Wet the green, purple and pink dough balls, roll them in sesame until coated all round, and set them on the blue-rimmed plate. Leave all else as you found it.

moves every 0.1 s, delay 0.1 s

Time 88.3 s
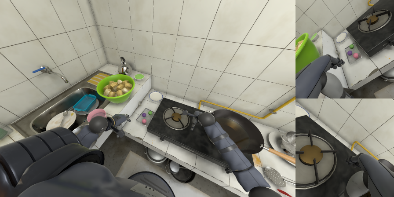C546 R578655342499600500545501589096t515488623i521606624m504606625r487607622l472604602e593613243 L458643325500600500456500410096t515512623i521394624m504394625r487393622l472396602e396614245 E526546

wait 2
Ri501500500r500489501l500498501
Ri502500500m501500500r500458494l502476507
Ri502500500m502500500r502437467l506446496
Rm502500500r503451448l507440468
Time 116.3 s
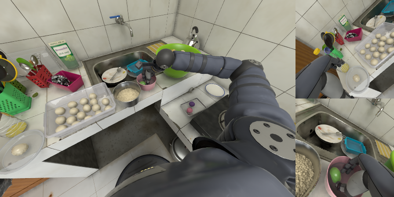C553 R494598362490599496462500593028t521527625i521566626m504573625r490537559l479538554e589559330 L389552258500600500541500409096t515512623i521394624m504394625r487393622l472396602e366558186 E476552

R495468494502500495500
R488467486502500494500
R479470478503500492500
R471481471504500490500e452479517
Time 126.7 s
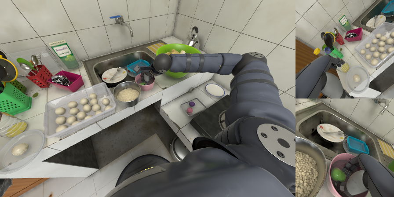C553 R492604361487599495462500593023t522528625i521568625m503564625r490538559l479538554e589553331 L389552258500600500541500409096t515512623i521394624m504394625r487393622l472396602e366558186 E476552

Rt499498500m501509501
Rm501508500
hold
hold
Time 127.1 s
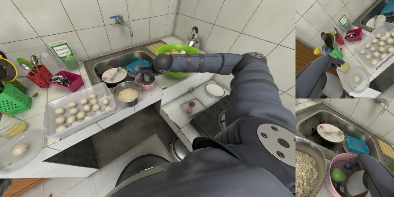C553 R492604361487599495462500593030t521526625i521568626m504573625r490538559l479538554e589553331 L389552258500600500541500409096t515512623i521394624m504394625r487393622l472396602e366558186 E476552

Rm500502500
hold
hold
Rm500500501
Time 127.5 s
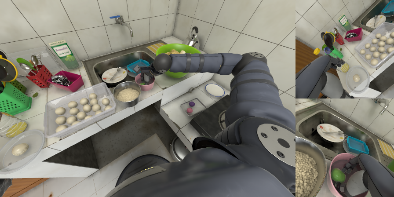C553 R492604361487599495462500593031t521525625i521568626m504574625r490538559l479538554e589553331 L389552258500600500541500409096t515512623i521394624m504394625r487393622l472396602e366558186 E476552

hold
Rm500499500
hold
R500500500499500501500
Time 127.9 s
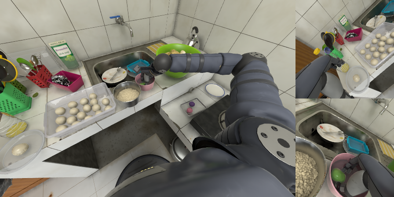C553 R492604361487599495462500593031t521525625i521568626m504574626r490538559l479538554e589553331 L389552258500600500541500409096t515512623i521394624m504394625r487393622l472396602e366558186 E476552

R500498501498500504500
R499496501497500507500
R499495501497500508500
R499495500497500508500
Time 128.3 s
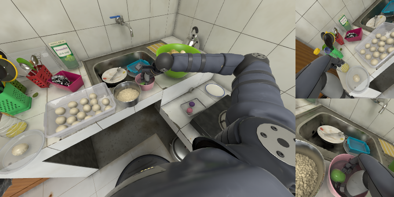C553 R492603361482598492462500593031t521525625i521568626m504574625r490538559l479538554e591554329 L389552258500600500541500409096t515512623i521394624m504394625r487393622l472396602e366558186 E476552

R499496500497500508500
R499498499497500507500
R500499500
hold
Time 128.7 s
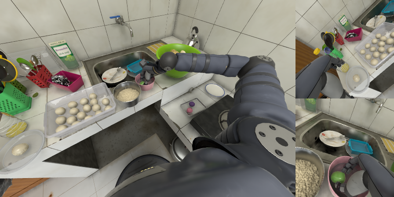C553 R491601361471595488462500593030t521525625i521568626m504574625r490538559l479538554e594554327 L389552258500600500541500409096t515512623i521394624m504394625r487393622l472396602e366558186 E476552

hold
R501498500
R501497500e500496500
R501497500e500495500
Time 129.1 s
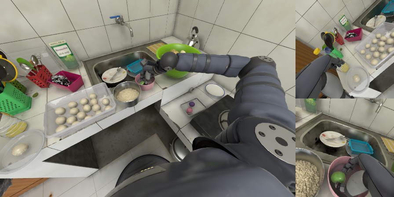C553 R491601361470595488462500593030t521525625i521568626m504574625r490538559l479538554e595554327 L389552258500600500541500409096t515512623i521394624m504394625r487393622l472396602e366558186 E476552

R501497500
hold
hold
hold
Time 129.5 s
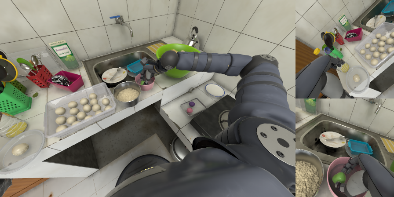C553 R491600361470595488462500593030t521525625i521568626m504574625r490538559l479538554e595553327 L389552258500600500541500409096t515512623i521394624m504394625r487393622l472396602e366558186 E476552

hold
hold
Rt500501500i500498500
hold
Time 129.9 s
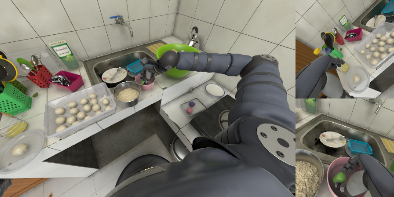C553 R491600361470595488462500593030t521525625i521568626m504574625r490538559l479538554e595553327 L389552258500600500541500409096t515512623i521394624m504394625r487393622l472396602e366558186 E476552

hold
hold
hold
hold
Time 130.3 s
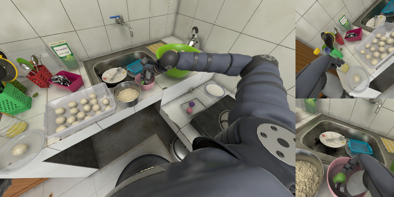C553 R491600361470595488462500593030t521526625i521567626m504574625r490538559l479538554e595553327 L389552258500600500541500409096t515512623i521394624m504394625r487393622l472396602e366558186 E476552

hold
hold
hold
R501500502503500493500
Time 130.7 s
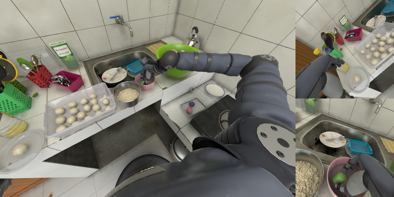C553 R491600361470595488462500593030t521526625i521567626m504574625r490538559l479538554e595553327 L389552258500600500541500409096t515512623i521394624m504394625r487393622l472396602e366558186 E476552

R502499503506500486500
R502499502507500483500
R502499501507500483500
R503499501507500483500
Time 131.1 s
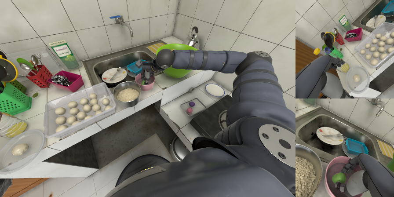C553 R493600362486599495462500593030t521526625i521567626m504574625r490538559l479538554e589551330 L389552258500600500541500409096t515512623i521394624m504394625r487393622l472396602e366558186 E476552

R503500501507500483500
R502501501507500483500e477489511
R501501501507500483500
R501500501507500483500
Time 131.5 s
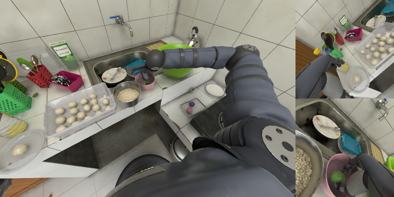C553 R495600363512599505462500593030t521526625i521566626m504574625r490538559l479538554e580548335 L389552258500600500541500409096t515512623i521394624m504394625r487393622l472396602e366558186 E476552

R501501500506500483500
R501502500506500484500
R500503500506500487500
R499504499502500496500
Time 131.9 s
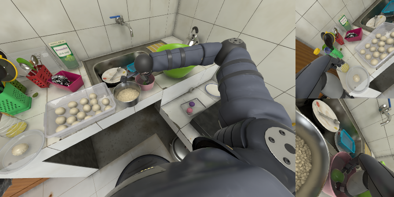C553 R496600364537592515462500593029t521526625i521566626m504574625r490538559l479538554e569545339 L389552258500600500541500409096t515512623i521394624m504394625r487393622l472396602e366558186 E476552

R499505499497500506500
R499505499495500512500
R498505499494500514500
R497505499493500516500
